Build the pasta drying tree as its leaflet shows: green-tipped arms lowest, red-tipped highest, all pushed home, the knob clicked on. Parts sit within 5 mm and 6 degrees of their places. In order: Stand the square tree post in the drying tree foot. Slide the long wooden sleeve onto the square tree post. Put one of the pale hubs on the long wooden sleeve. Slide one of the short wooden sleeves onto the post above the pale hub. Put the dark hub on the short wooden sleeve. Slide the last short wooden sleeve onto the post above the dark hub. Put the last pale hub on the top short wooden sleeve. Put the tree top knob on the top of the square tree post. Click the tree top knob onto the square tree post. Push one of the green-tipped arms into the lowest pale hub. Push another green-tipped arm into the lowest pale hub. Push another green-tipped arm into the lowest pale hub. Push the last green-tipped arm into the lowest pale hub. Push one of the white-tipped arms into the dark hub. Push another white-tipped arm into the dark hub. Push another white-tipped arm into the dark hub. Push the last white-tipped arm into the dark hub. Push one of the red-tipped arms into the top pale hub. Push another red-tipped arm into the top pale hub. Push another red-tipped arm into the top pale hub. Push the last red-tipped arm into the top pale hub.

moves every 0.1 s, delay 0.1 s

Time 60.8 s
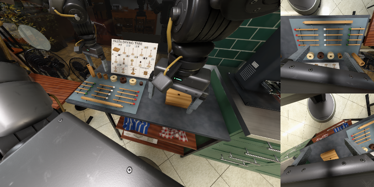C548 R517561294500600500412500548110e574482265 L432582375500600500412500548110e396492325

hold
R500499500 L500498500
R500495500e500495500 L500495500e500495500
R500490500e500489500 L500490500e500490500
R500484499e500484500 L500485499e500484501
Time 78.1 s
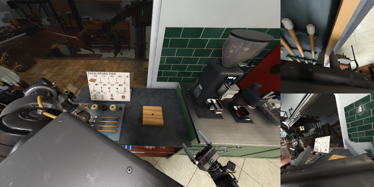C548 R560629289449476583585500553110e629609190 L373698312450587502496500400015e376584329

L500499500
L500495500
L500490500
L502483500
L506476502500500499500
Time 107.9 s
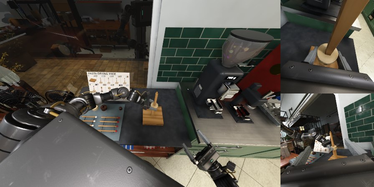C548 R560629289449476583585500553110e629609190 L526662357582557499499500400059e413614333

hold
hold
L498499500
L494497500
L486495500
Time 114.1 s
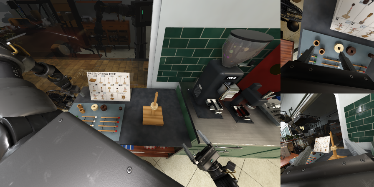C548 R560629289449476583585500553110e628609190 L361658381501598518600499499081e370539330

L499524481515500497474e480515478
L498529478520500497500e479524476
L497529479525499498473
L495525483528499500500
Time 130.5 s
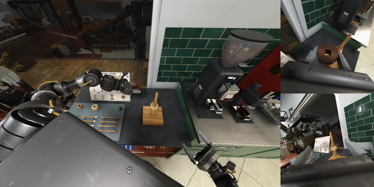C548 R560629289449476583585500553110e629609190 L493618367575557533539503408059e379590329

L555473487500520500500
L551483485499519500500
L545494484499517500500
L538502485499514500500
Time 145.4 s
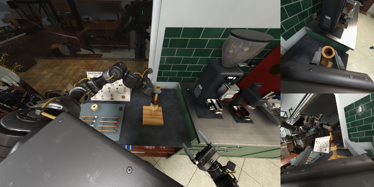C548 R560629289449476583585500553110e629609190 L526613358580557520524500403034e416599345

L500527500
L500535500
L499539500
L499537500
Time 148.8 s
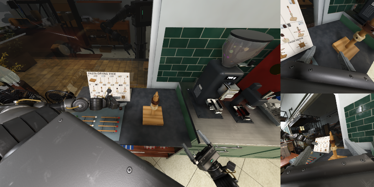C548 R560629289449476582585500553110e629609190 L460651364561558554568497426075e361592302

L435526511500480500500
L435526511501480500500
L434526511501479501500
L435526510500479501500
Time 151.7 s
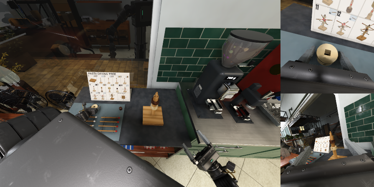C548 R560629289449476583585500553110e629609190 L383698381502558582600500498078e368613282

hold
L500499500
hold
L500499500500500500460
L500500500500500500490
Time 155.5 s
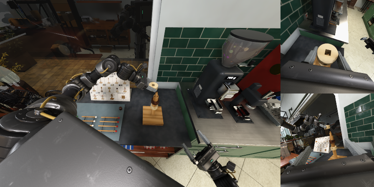C548 R560629289449476583585500553110e628609190 L520609359582558502503499400059e408594346

L515507495500504500500
L507506497
L502506499
L500504500
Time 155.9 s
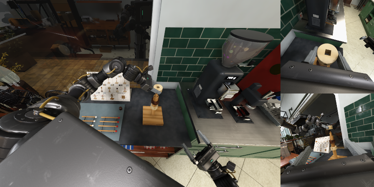C548 R560629289449476583585500553110e628609190 L526611357581558498498499400059e416596347

L499503500
L500502500
L500502500
hold
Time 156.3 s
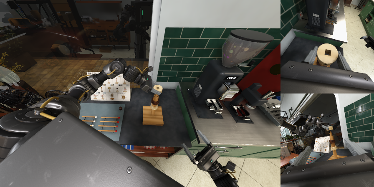C548 R560629289449476583585500553110e629609190 L526613357582558498498499400059e415597347

L500501500
hold
hold
hold
L499502500
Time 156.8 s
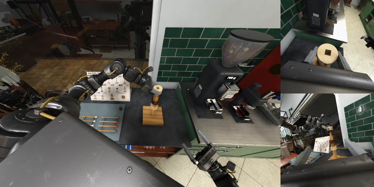C548 R560629289449476583585500553110e629609190 L526613357582558498498499400059e415597346

L499505500501499500500
L500509500
L500512500
L500513500
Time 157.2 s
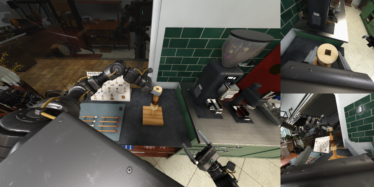C548 R560629289449476583585500553110e629609190 L526616357582558499499500400059e415598346

L500512500
L500509500
L500507500
hold
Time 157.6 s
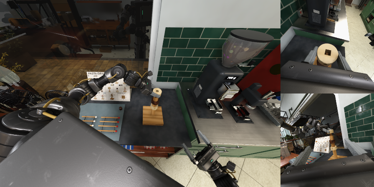C548 R560629289449476583585500553110e629609190 L526620357582558499499500400059e414601344

hold
hold
L499503500
L499507500500499500500
L499511500
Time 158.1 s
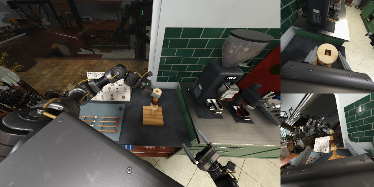C548 R560629289449476583585500553110e629609190 L526622357581558499499500400059e414602343

L500512500
L500509500
L500505500
L500502500
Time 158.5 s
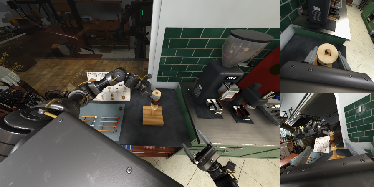C548 R560629289449476583585500553110e629609190 L526626357581558499499500400059e414604342

hold
hold
L500500500500500500519
hold
hold
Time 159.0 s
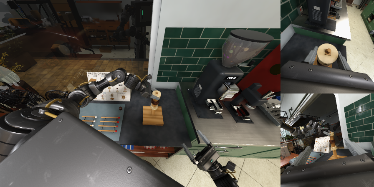C548 R560629289449476583585500553110e629609190 L526626357582558500499500400059e413604341

hold
hold
hold
L499500500
L496499500
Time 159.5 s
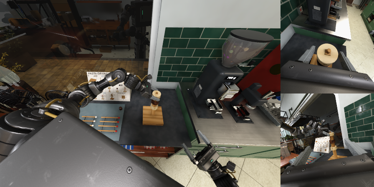C548 R560629289449476583585500553110e629609190 L526627357582558500499500400078e413604341

L490497500
L482494500
L475493500500500500497
L467496501
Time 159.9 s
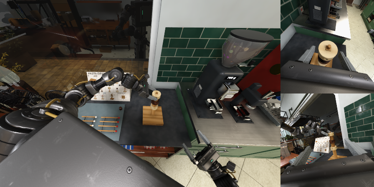C548 R560629289449476583585500553110e628609190 L522625357581558500500500400078e409603341

L462503503499499500500
L459514506499498500491
L457525509499498500480
L455535512498497500500
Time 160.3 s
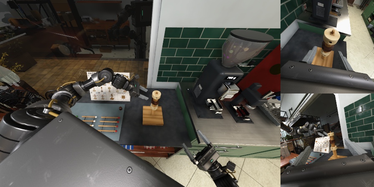C548 R560629289449476582585500553110e629609190 L505628359581558501502499400059e395599336

L455542513498496500494
L454545513499495500500
L453544513500495500500
L451543513500494500500e479500477
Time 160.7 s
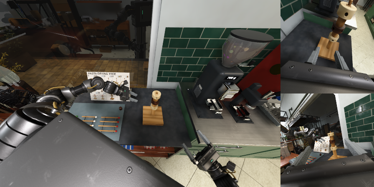C548 R560629289449476583585500553110e629609190 L486645365581558504507497400049e381598326

L450543512501494500500
L450543512501494500500
L451541512501494500500
L455538510501494500500
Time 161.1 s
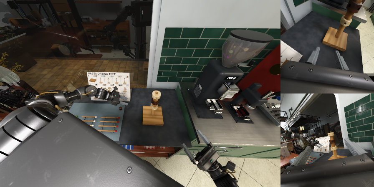C548 R560629289449476582585500553110e629609190 L465663370581558511515498401049e373598317

L459535509501495500500
L466531508501495500500
L473528506501496500500
L482524504
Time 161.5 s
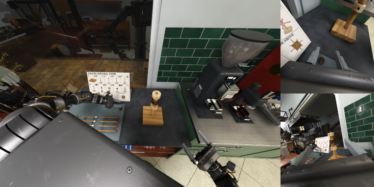C548 R560629289449476583585500553110e629609190 L449677374580557518522499403049e372600313

L489519503
L495513502500499501500
L498509500
hold
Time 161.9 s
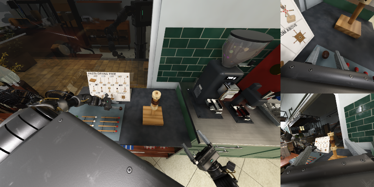C548 R560629289449476583585500553110e629609190 L444685375580557519524500403049e374603313

L500501500
hold
hold
L502504500
L504509500
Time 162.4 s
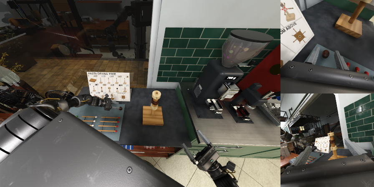C548 R560629289449476583585500553110e629609190 L444685375579558520524500403049e375604313

L507515501
L508519503
L509521502
L508519502501500500500
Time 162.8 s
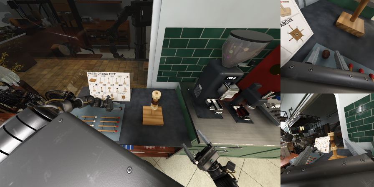C548 R560629289449476583585500553110e629609190 L447691375580557519524499403049e379608314

L506514501
L503509501500500500460
L501504501500499500460
L500501500500499500460
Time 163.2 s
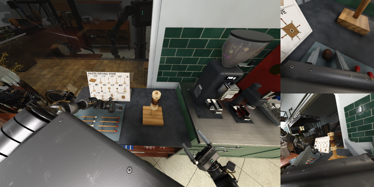C548 R560629289449476583585500553110e629609190 L449697376580557520524500403049e385612316

hold
L500500500500500500465
hold
L500499500
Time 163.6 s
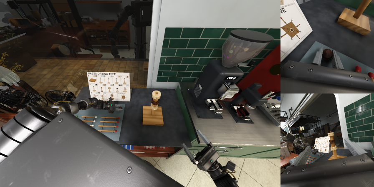C548 R560629289449476583585500553110e629609190 L449698376580557520525500403029e385612316

L500495500
L500490500
L502481500
L504472499
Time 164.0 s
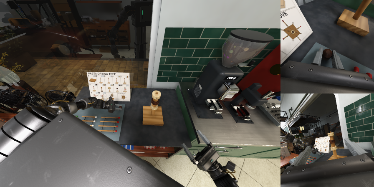C548 R560629289449476583585500553110e629609190 L449695376580557520525500403028e383611315

L510463498e481485494
L519456496
L528451494
L535448493
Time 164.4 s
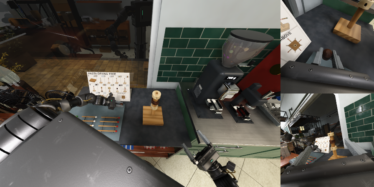C548 R560629289449476582585500553110e629609190 L454682375579557520525500403028e376605313

L539448492
L541448492
L541448492
L541447491
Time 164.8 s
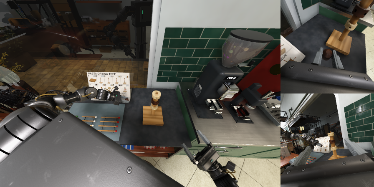C548 R560629289449476582585500553110e629609190 L471657372579557520525500403028e373599315

L541447492
L541448492
L541448492
L542448491
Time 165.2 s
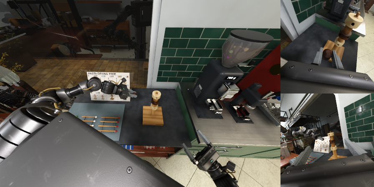C548 R560629289449476583585500553110e629609190 L486638369579557521525500403028e378597323

L542451491
L543455490
L545463489
L544474488
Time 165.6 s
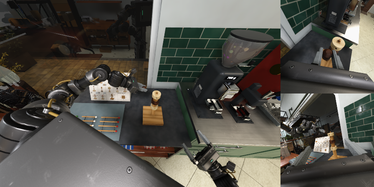C548 R560629289449476583585500553110e629609190 L504617365580557520525500403028e392596336

L541486487
L535495488
L526501491
L517504494
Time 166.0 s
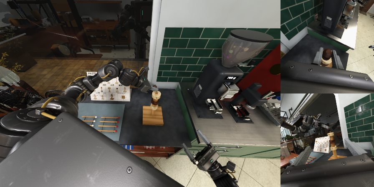C548 R560629289449476583585500553110e628609190 L521610360580557520525500403028e410597345

L509505496
L503505498
L500504499
L500503500
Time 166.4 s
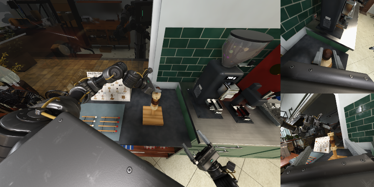C548 R560629289449476583585500553110e628609190 L526612358580557520525500403028e416599345

L500502500
L500502500
hold
L499501500
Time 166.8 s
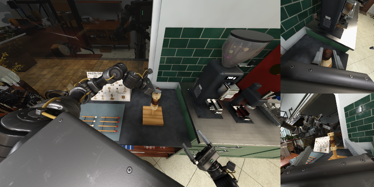C548 R560629289449476583585500553110e628609190 L526613358580557520525500403028e415600345

hold
hold
L500500500
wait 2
L500501500
L500503501
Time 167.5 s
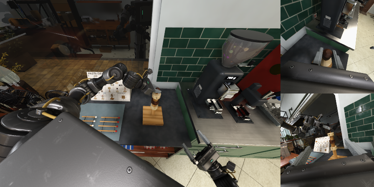C548 R560629289449476583585500553110e629609190 L526614358580557520525500403028e415600345

L500506501
L500508501
L500508501
L500508500
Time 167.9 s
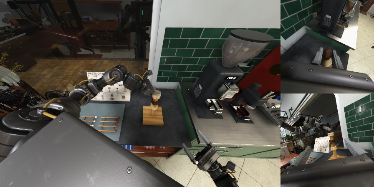C548 R560629289449476583585500553110e629609190 L526616358580557520525500403028e415602343

L500507500
L500505500
hold
hold
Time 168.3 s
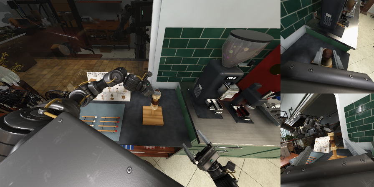C548 R560629289449476583585500553110e629609190 L526619358580557520525500403028e414604342

L500501500
hold
hold
L500501500500500500520
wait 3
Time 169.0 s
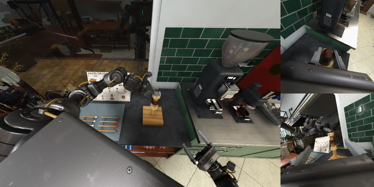C548 R560629289449476583585500553110e629609190 L526619358580557520525500403045e414604342

L500498499500500497500
L501494499502500493500
L502489500503500487500e487521479
L503484500505500479500
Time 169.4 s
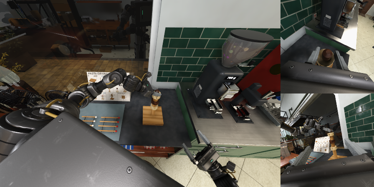C548 R560629289449476583585500553110e628609190 L526618358582553521525500403048e412606340

L502483500507500474491
L501484500508500472500
L500487501507500475491
L500492502505499482500
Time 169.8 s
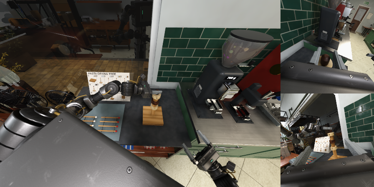C548 R560629289449476582585500553110e629609190 L528612358595522523524500403039e406620324

L500496502503499489464
hold
L500500500
L500500499500500499500
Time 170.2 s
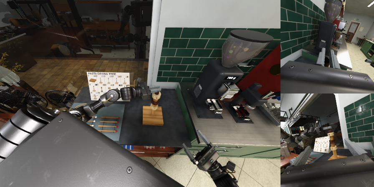C548 R560629289449476583585500553110e628609190 L527610359597504524524500403008e406626316

hold
hold
L500501500
L500503500
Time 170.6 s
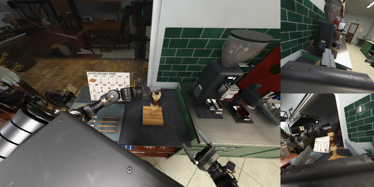C548 R560629289449476583585500553110e629609190 L527610359597503524524500403000e406626316

L500505500
L500506500
L500507500
L500509500
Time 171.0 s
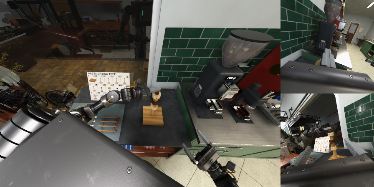C548 R560629289449476583585500553110e629609190 L527611359597503524524500403000e406627315

L500511500
L500512501
L500511501
L500510501
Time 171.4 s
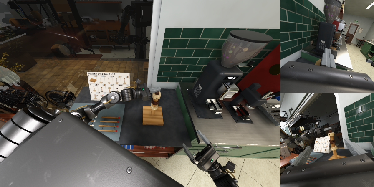C548 R560629289449476582585500553110e629609191 L528611359597501525525500403000e406627315

L500504501
L500495501
L500488501
L500483501
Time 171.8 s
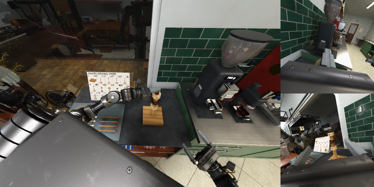C548 R560629289449476583585500553110e629609190 L527611359597503524524500403000e406627315

L500487499
hold
hold
hold
